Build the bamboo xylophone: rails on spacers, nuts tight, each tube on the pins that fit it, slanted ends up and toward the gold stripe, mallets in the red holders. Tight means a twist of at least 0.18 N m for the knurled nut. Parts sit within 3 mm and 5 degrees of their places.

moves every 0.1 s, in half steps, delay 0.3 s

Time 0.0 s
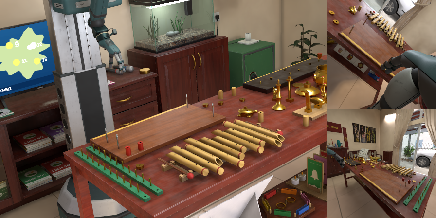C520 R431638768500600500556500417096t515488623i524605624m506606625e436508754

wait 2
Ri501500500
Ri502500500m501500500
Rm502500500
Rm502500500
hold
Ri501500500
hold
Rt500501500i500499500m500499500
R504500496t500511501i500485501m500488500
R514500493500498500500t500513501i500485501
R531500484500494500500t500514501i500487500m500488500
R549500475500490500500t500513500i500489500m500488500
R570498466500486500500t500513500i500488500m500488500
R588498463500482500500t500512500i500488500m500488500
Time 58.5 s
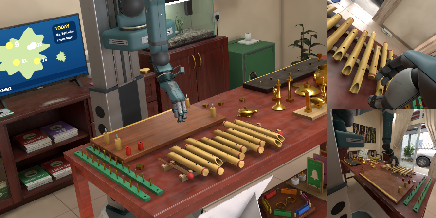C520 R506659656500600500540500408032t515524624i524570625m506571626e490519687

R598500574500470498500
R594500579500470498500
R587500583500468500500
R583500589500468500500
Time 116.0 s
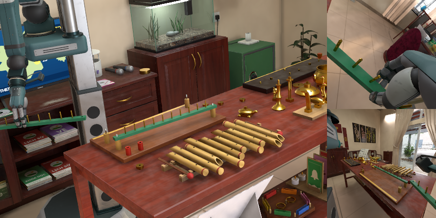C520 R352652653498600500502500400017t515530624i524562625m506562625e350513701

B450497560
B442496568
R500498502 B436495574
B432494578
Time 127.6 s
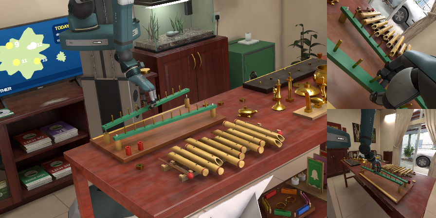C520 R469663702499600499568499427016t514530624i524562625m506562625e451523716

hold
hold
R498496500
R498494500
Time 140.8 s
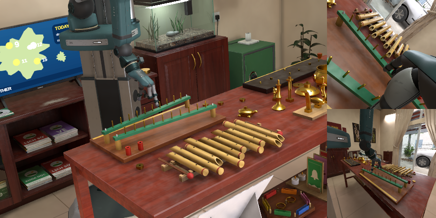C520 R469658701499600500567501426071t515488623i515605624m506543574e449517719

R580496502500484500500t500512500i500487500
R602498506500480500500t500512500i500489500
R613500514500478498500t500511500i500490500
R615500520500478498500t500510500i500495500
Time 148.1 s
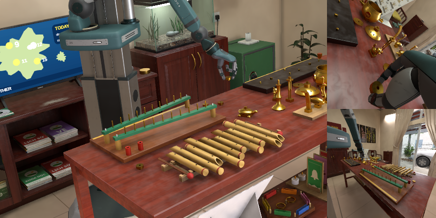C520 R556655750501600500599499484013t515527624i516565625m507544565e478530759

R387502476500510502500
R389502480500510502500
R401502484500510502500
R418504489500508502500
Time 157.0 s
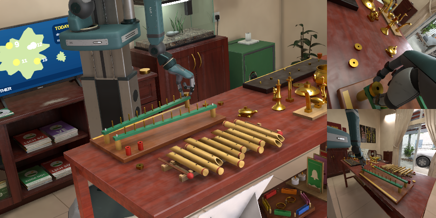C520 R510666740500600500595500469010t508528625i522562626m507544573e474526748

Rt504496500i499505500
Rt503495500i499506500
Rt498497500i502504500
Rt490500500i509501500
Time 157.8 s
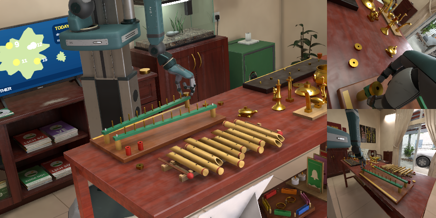C520 R510666740500600500595500469019t510523625i521569626m507544573e474526748

Rt508512499i494489498
Rt510511499i493489497
Rt510506500i495492498
Rt510505499i495493497
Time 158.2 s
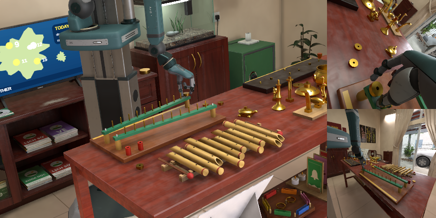C520 R510666740500600500595500469003t499533624i531559625m507544573e474526748

Rt511505499i494493497
Rt512505498i493493496
Rt512506498i493493497
R498500500t512508497i493492496
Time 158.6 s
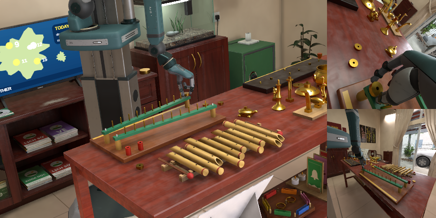C520 R510666740500600500595500469003t502533624i529559626m507544573e474526748

Rt511509497i493491497
Rt511510497
hold
Rt504497500i498503500
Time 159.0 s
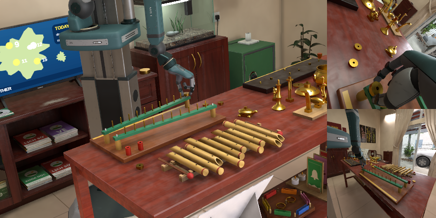C520 R510666740500600500595500469010t510529624i520563625m507544573e474526748

Rt502494500i498506500
Rt500494500i500506500
Rt493497500i506503500
Rt486502500i513498500
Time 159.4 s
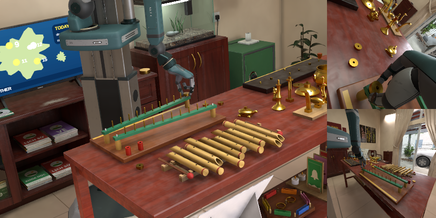C520 R510666740500600500595500469012t516527624i515564626m507544573e474526748

Rt483507500i516493500
Rt487509500i512492500
Rt496510500i504491499
Rt505511499i496489498
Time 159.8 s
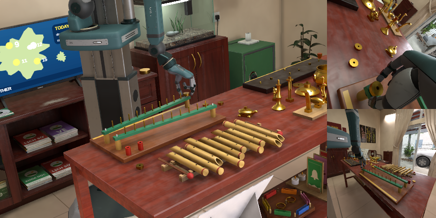C520 R510666740500600500595500469018t507523624i524568626m507544573e474526748

Rt510512499i493488497
Rt510506500i494492498
hold
Rt509504499i494494497
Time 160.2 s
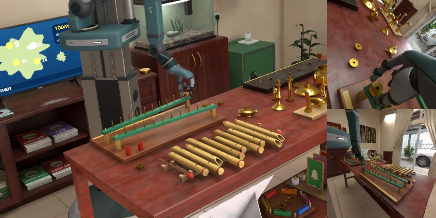C520 R510666740500600500595500469001t501535624i530557625m507544573e474526748

Rt510505498i493494497
Rt512506498i493494497
Rt512507498i493493497
Rt512508497i494492497
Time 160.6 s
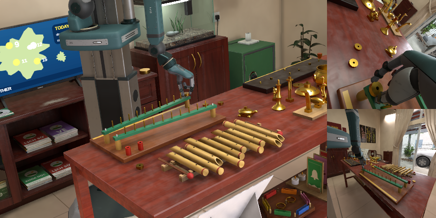C520 R510666740500600500595500469004t503533625i527559625m507544573e474526748

Rt511510497i495491497
Rt509511497i497490497
Rt504498500i497503500
Rt503495500i498505500
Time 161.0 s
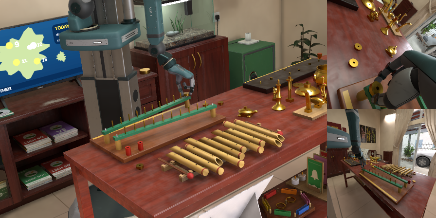C520 R510666740500600500595500469011t511528624i519563626m507544573e474526748

Rt502495500i499506500
Rt496496500i503504500
Rt488500500i510500500
Rt483505500i516495500
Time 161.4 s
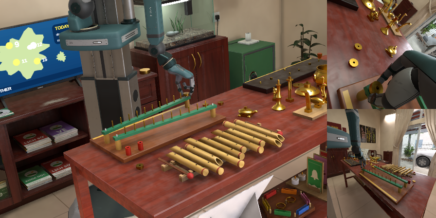C520 R510666740500600500595500469016t516525625i515567626m507544573e474526748

Rt485508500i515492500
Rt492509499i507491499
Rt502511499i498490498
Rt508512499i493488497
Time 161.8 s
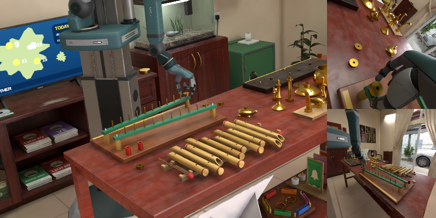C520 R510666740500600500595500469016t503525625i528567626m507544573e474526748

Rt511508500i494491498
hold
Rt510505499i495493497
Rt510505499i494493497
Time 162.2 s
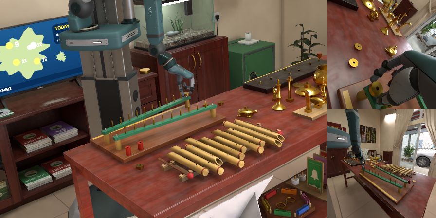C520 R510666740500600500595500469002t501534624i530558625m507544573e474526748

Rt511505498i492494497
Rt512506498i492493497
Rt513508497i493492496
Rt512510497i494491497
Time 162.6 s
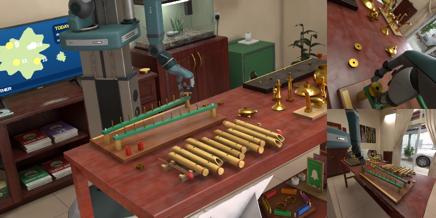C520 R510666740500600500595500469004t503532624i528559625m507544573e474526748

Rt511511497
Rt506499500i496502500
Rt504497500i498504500
Rt503495500i499505500
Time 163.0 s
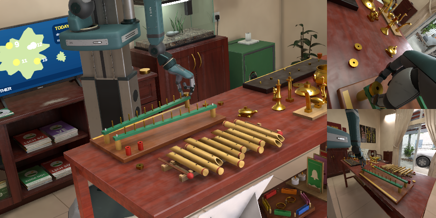C520 R510666740500600500595500469012t512527624i517564626m507544573e474526748

R500500500t499496500i501504500
Rt492498500i508502500
Rt485503500i514497500
Rt483508500i516493500
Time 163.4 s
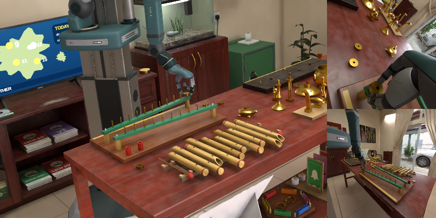C520 R510666740500600500595500469018t517524624i515568626m507544573e474526748

Rt489509500i510491500
Rt498510500i502490499
Rt507512499i495488498
Rt510512499i493488497
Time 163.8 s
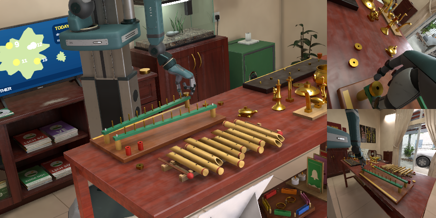C520 R510666740500600500595500469013t500527625i531565626m507544573e474526748

Rt510506499i494492497
Ri494493497
Rt511505499i494493497
Rt511506498i493493496
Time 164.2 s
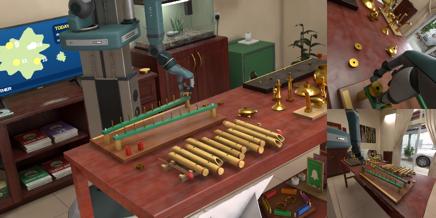C520 R510666740500600500595500469001t501535624i530558626m507544573e474526748

Rt512507497i493493496
Rt512507497i493492496
Rt511509497i493491497
Rt510510497
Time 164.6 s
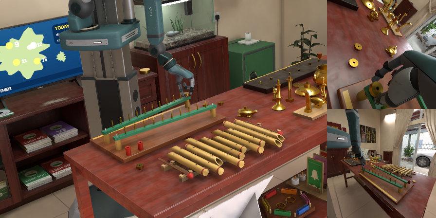C520 R510666740500600500595500469007t506531624i525561626m507544573e474526748

Rt508511497
Rt503497500i498502500
Rt502494500i498506500
Rt501494500i499506500
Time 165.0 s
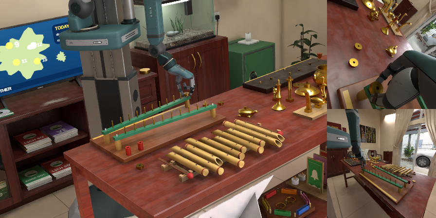C520 R510666740500600500595500469011t514528624i517564625m507544573e474526748

Rt495497500i505504500
Rt487501500i512499500
Rt483506500i516494500
Rt485508500i513492500
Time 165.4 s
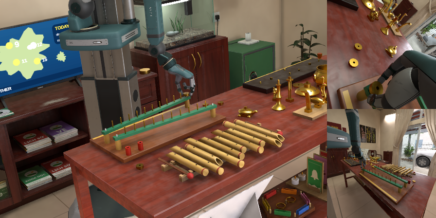C520 R510666740500600500595500469019t516523624i515569625m507544573e474526748

Rt494509500i505491500
Rt504511499i498489498
Rt510513499i493488497
Rt510507500
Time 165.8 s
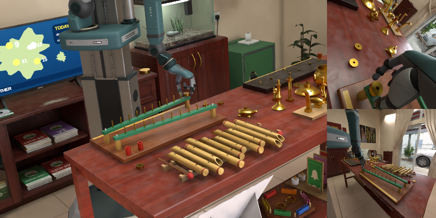C520 R510666740500600500595500469011t498528625i532563626m507544573e474526748

Rt509505500
Ri494493497
Rt510505498i493494497
Rt511505498i493494497
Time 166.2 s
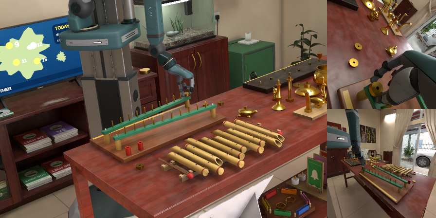C520 R510666740500600500595500469001t502534624i529558625m507544573e474526748

Rt512506497i493493497
Rt512508497i493492497
Rt511509497i494491497
Rt510511497
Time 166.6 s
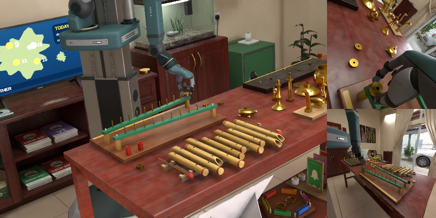C520 R510666740500600500595500469006t505531624i525561625m507544573e474526748

Rt504499500i497502500
Rt503496500i498505500
Rt502495500i499506500
Rt498496500i502504500
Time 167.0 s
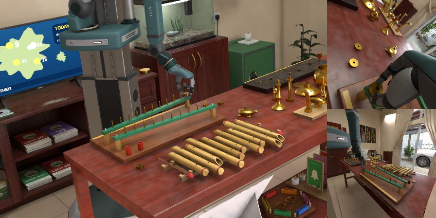C520 R510666740500600500595500469011t515527624i516564626m507544573e474526748

Rt490499500i509501500
Rt484504500i515496500
Rt483508500i515493500
Rt490509500i509492500
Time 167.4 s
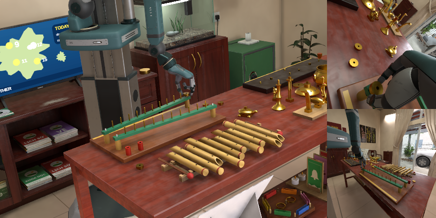C520 R510666740500600500595500469019t515522624i516569626m507544573e474526748

Rt500510500i500490499
Rt508512499i494488497
Rt510511499i493488497
Rt509506499i495492497
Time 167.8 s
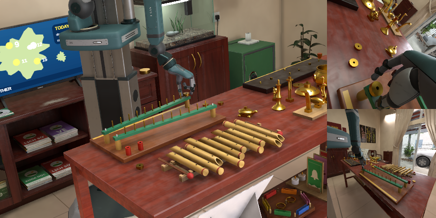C520 R510666740500600500595500469008t497530625i532562626m507544573e474526748

Rt509505499i494493497
Rt510505499
Rt511505498i493494497
Rt512506498i493493497
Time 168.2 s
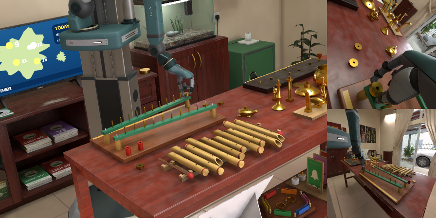C520 R510666740500600500595500469002t502534625i529558626m507544573e474526748

Rt513508497i493493496
Rt512509497i493491497
Rt511511497
hold
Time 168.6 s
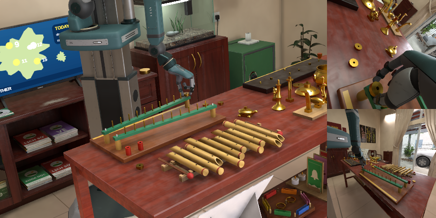C520 R510666740500600500595500469008t506530624i524562626m507544573e474526748

Rt504497500i498503500
Rt503494500i499506500
Rt501495500i500505500
R500500500t494498500i506503500
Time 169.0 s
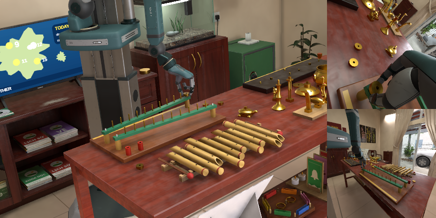C520 R510666740500600500595500469012t514527624i515564626m507544573e474526748

Rt486502500i513498500
Rt482507500i516493500
Rt487509500i512492500
Rt497510499i504491499
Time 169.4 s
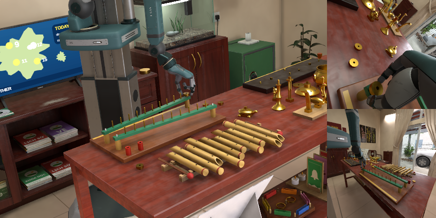C520 R510666740500600500595500469019t513522624i518569626m507544573e474526748

Rt505511499i496489498
Rt510512499i493488497
Rt510506500i494492498
hold
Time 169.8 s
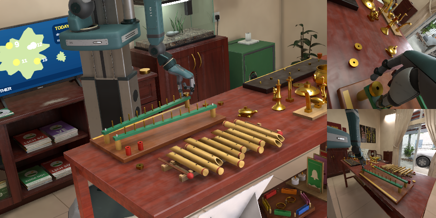C520 R510666740500600500595500469005t499532624i532560625m507544573e474526748

Rt510505499i494493497
Rt510506498i493493496
Rt511506497i492493496
Rt512507497i493492496
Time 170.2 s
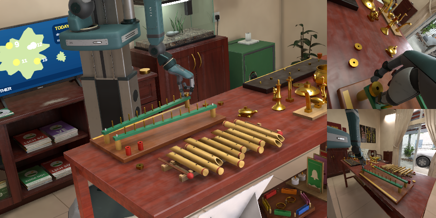C520 R510666740500600500595500469004t503533625i529559626m507544573e474526748

Rt512509497i494491497
Rt510510497i495490497
Rt509511497i497490497
Rt504498500i498502500
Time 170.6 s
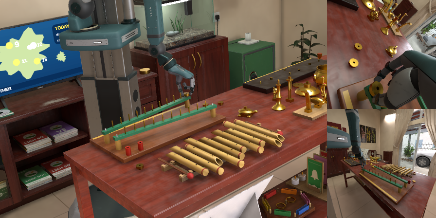C520 R510666740500600500595500469010t510529624i521563625m507544573e474526748

Rt502495500i499505500
Rt501494500i499506500
Rt496496500i503504500
Rt488500500i510500500
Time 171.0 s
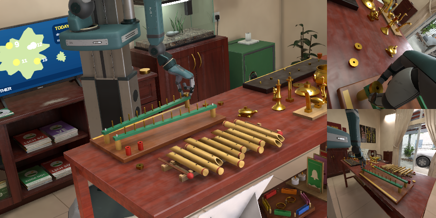C520 R510666740500600500595500469013t516526624i515565625m507544573e474526748

Rt483505500i515495500
Rt485508500i515492500
Rt493509500i507492500
Rt502511500i499490499
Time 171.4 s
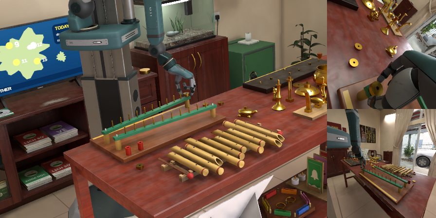C520 R510666740500600500595500469019t509523624i522569626m507544573e474526748

Rt508512499i493488497
Rt511508500
Ri495493498
Rt509505499i495493497
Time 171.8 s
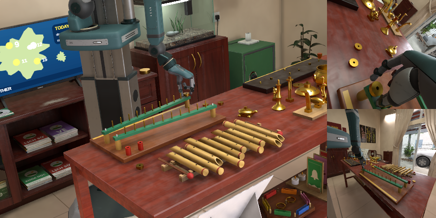C520 R510666740500600500595500469002t500534625i531558625m507544573e474526748

Rt510505498i494494497
Rt511505498i493494497
Rt512506498i493493497
Rt512508498i493492497
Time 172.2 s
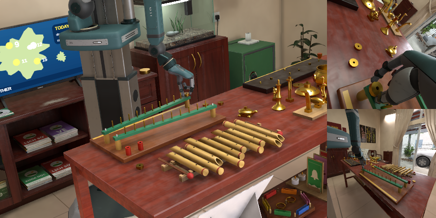C520 R510666740500600500595500469003t503534625i528559626m507544573e474526748

Rt512509497i494491497
hold
Rt505499499i496502500
Rt504497500i498504500
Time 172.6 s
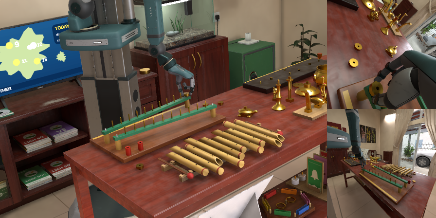C520 R510666740500600500595500469010t510528625i520563626m507544573e474526748

Rt502495500i498506500
Rt499496500i501505500
Rt491498500i507502500
Rt485503500i514497500
